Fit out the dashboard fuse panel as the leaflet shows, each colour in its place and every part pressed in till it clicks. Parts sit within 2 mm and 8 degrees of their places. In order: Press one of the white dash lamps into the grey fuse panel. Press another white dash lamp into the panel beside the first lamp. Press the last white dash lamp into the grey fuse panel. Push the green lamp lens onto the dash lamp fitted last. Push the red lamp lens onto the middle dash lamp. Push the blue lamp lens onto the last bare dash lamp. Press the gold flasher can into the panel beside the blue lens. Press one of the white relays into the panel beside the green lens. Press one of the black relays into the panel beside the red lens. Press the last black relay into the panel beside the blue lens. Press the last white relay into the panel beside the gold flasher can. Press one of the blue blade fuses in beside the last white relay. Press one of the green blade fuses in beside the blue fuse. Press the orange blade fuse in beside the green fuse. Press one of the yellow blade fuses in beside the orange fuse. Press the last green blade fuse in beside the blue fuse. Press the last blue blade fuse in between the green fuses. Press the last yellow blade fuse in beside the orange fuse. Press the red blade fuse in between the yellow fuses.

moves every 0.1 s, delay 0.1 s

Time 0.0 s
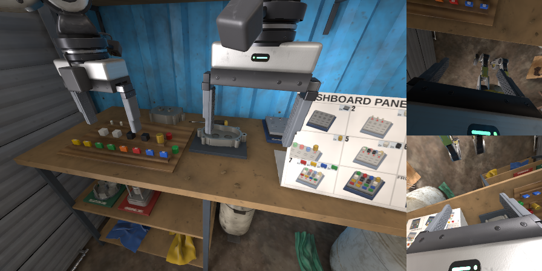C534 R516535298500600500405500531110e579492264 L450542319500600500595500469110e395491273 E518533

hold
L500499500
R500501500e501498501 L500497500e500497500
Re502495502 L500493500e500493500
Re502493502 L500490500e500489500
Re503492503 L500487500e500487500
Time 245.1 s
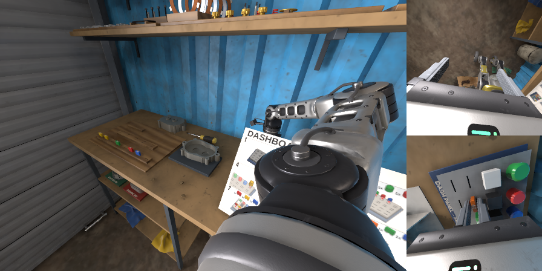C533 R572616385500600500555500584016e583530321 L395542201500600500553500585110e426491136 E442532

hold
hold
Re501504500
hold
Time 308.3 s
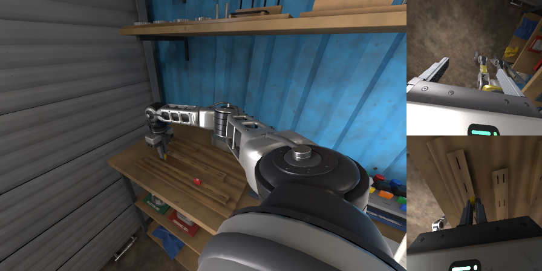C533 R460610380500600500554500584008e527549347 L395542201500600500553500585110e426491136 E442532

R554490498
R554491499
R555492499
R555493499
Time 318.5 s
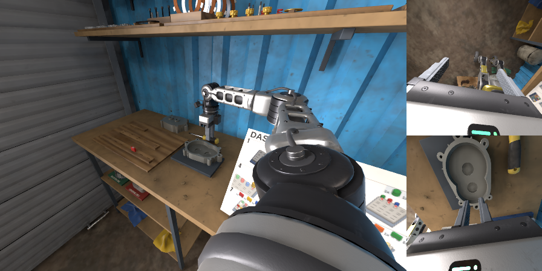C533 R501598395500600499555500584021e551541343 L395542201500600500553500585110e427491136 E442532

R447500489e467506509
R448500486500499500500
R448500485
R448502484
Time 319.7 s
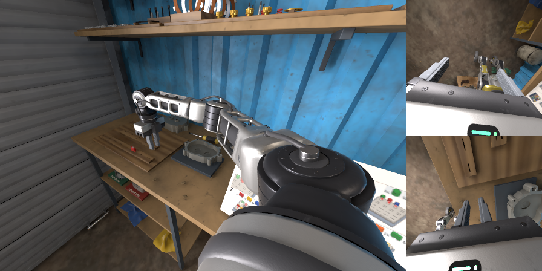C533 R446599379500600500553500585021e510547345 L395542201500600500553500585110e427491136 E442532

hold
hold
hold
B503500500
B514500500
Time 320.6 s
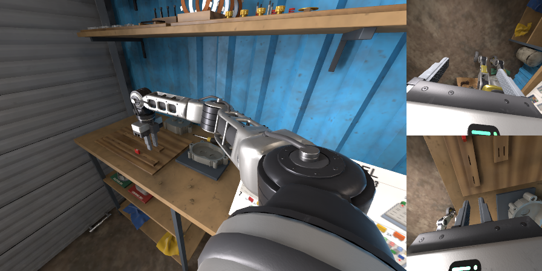C533 R445598379500600500553500585021e509547345 L395542201500600500553500585110e426491136 E442532

B558500499
B554500499
B546500499
B534500499
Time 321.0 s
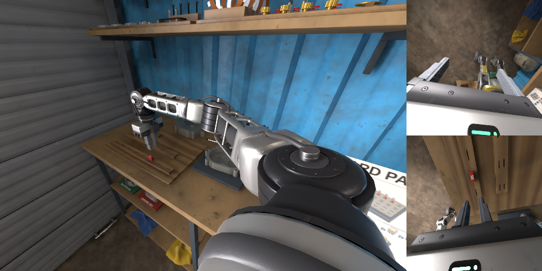C533 R445599379500600500553500585021e509547345 L395542201500600500553500585110e427491136 E442532

B519500500
hold
hold
hold
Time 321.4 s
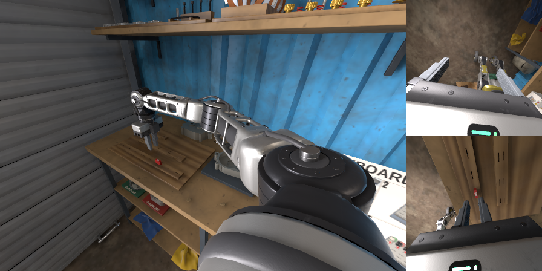C533 R445599379500600500553500585021e509547344 L395542201500600500553500585110e427491136 E442532

hold
hold
hold
hold
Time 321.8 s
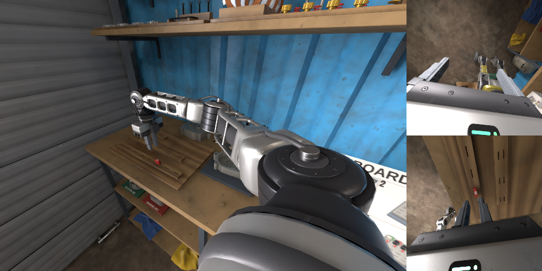C533 R445599379500600500553500585021e509547345 L395542201500600500553500585110e427491136 E442532

R501506500
R503513500
R504524500
R503531500
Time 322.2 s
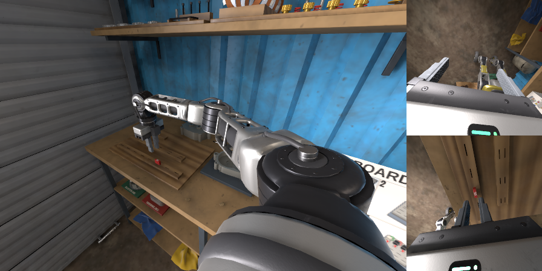C533 R446604379500600500553500585021e510549345 L395542201500600500553500585110e426491136 E442532

R502528500
R500519500
R500510500
R500505500
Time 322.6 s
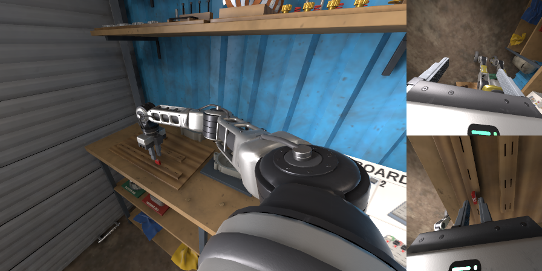C533 R447613379500600500553500585021e510552344 L395542201500600500553500585110e427491136 E442532

hold
hold
hold
R500507500
R500513500
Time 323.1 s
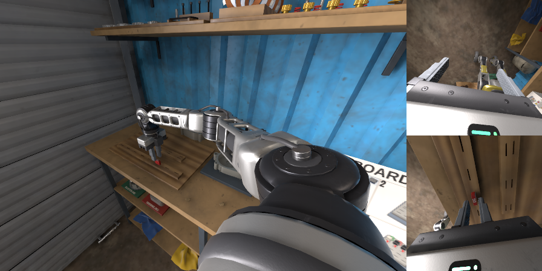C533 R447614379500600500553500585021e509553344 L395542201500600500553500585110e427491136 E442532

R500516500
R500515500500501500500
R500510500
R500504500
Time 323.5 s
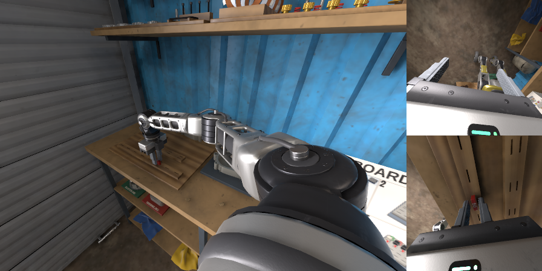C533 R447620379500600500554500584021e508555343 L395542201500600500553500585110e427491136 E442532

R500501500
R500501500500500500479
hold
R500500500
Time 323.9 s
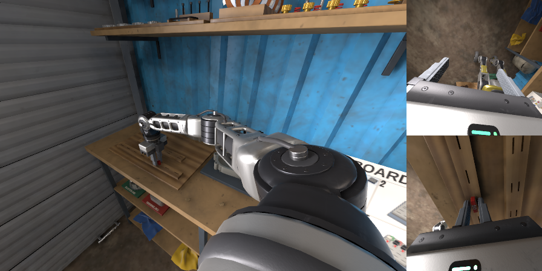C533 R447621379500600500554500584008e508556343 L395542201500600500553500585110e426491136 E442532

hold
R500499500
R500493500
R503486500
R514480501
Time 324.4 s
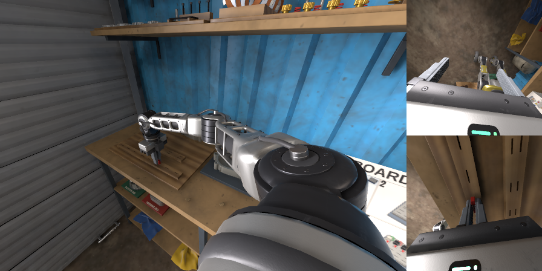C533 R447619379500600500554500584008e509555343 L395542201500600500553500585110e427491136 E442532

R527477502
R541478502
R550482502
R554486502
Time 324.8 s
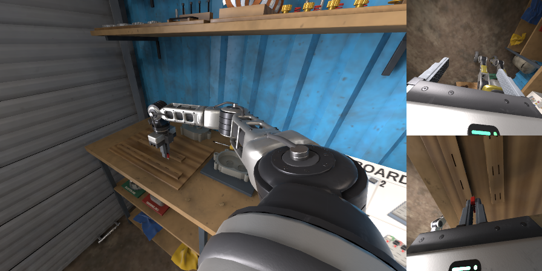C533 R460610379500600501554500584008e522551346 L395542201500600500553500585110e427491136 E442532

R555489502
R555491502
R555492502
R555493502
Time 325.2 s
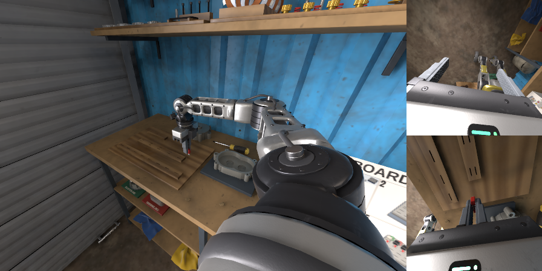C533 R484605380500600500554500584008e544545345 L395542201500600500553500585110e426491136 E442532

R555493503
R555494503
R555495502
R555495502
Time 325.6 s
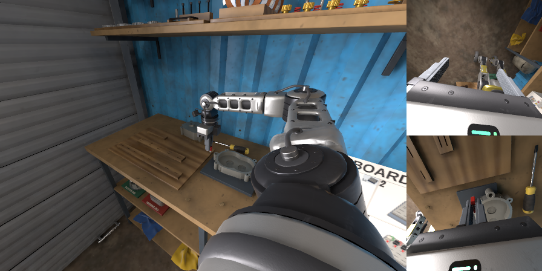C533 R509602381500600500554500584008e563537338 L395542201500600500553500585110e426491136 E442532

R555495502
R555496503e525484478
R556496503e523489478
R555496502e520490479
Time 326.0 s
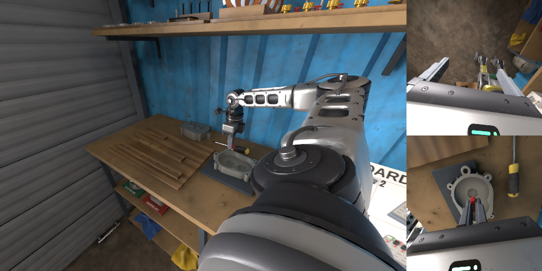C533 R536600382500600500554500584008e578527326 L395542201500600500553500585110e427491136 E442532

R553496502e516489481
R544497502
R533498502
R522499501500501499500
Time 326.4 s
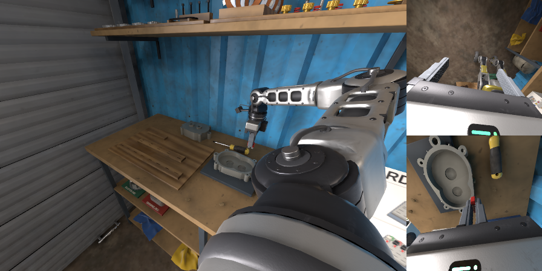C533 R555599383500600500554500584008e583523319 L395542201500600500553500585110e426491136 E442532

R515500501
R508500500
R502500500
hold
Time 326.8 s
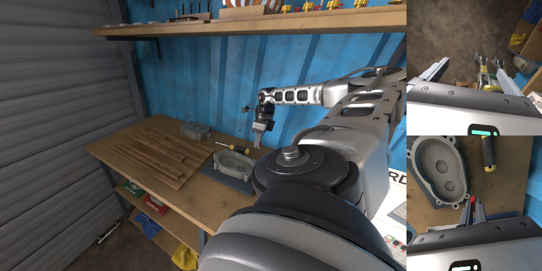C533 R559599383500600500555500584008e584523318 L395542201500600500553500585110e426491136 E442532

hold
B496500500
R500500500500500501500 B485500500
B471500499
B457500498
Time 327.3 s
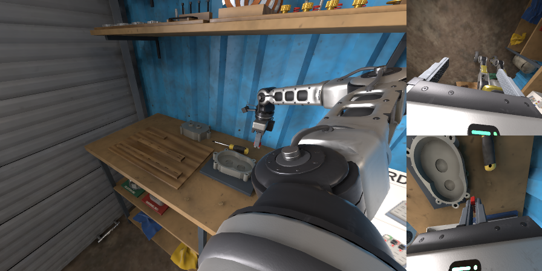C533 R560599383500600500555500584008e585523318 L395543201500600500553500585110e427491136 E442532

R502499499 B448500498
B443500499
B443500499
B448500499
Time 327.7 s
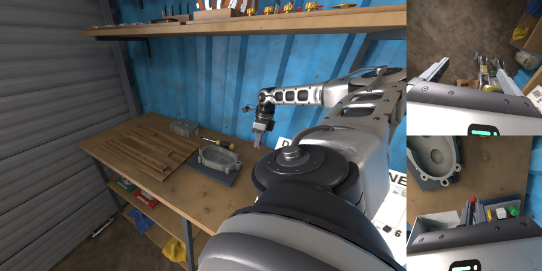C533 R559599383500600500555500584008e584523318 L395542201500600500553500585110e426491136 E442532

B457500499
B470500499
B485500499
hold
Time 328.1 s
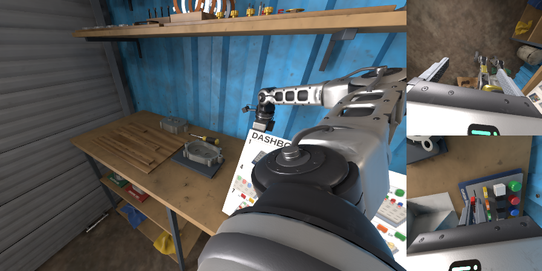C533 R559599383499600500555500584008e583523318 L395542201500600500553500585110e426491136 E442532

hold
hold
hold
hold
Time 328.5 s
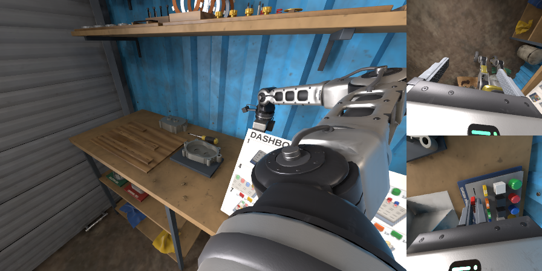C533 R559599383500600500555500584008e584523318 L395542201500600500553500585110e427491136 E442532

hold
R500501500
R500504500
R500509500
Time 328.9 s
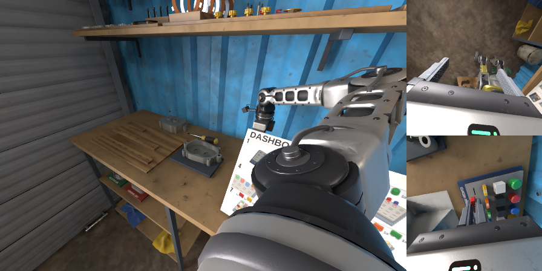C533 R559599383500600500555500584008e584523318 L395542201500600500553500585110e426491136 E442532

R499516500
R499521500
R500519500
R501513500
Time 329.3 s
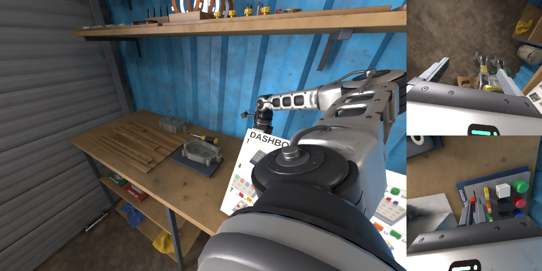C533 R559606383500600500555500584008e583524320 L395542201500600500553500585110e426491136 E442532

R500507500
R499504500
hold
hold
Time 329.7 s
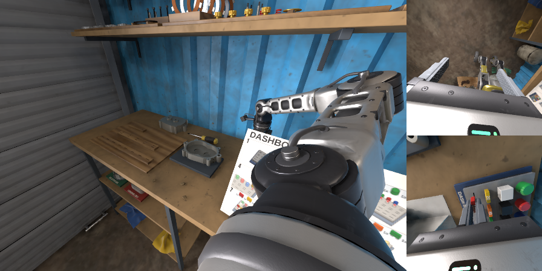C533 R559609383500600500555500584008e582525321 L395542201500600500553500585110e426491136 E442532

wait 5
R500506500
R500512500
R499511500
R500508500
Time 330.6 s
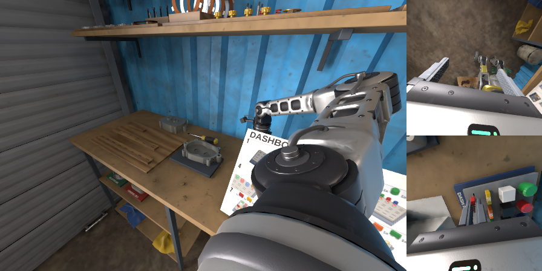C533 R559613383500600500555500584008e581526322 L395542201500600500553500585110e426491136 E442532

R500509500
R500512500
R500516500500499500500
R500519500
